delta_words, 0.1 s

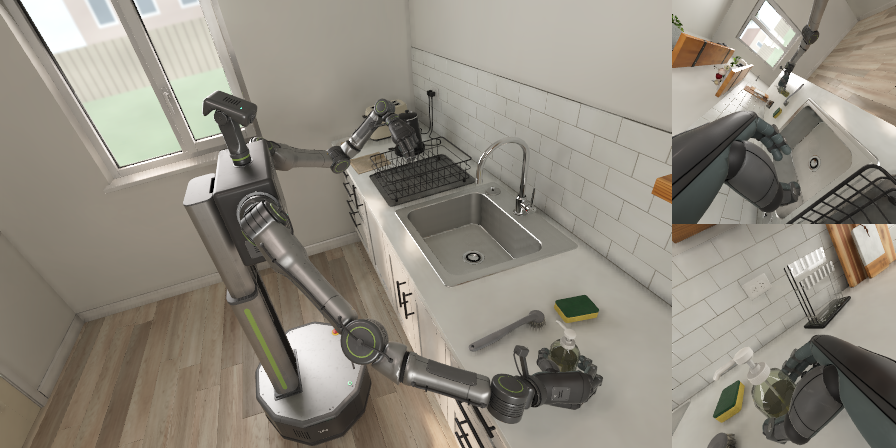R 411 890 537, 43 44 78, 88 0 -48, 61, tips 18 9 148, 25 87 149, 5 88 149, -15 86 145, -33 84 130. L 181 731 1472, 28 94 -17, -18 23 96, 43, tips 18 -25 148, 28 -86 150, 8 -86 149, -12 -48 79, -26 -46 71. Camera 1880, -11 57 81, 98 19 0

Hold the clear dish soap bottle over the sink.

R up 3 away 1 close 7t500509499i500497500m500496500r500497500l500500500 L right 1 near 1 tipaway 0 open 1t500500500i500500500m500500500r500500500l500500500
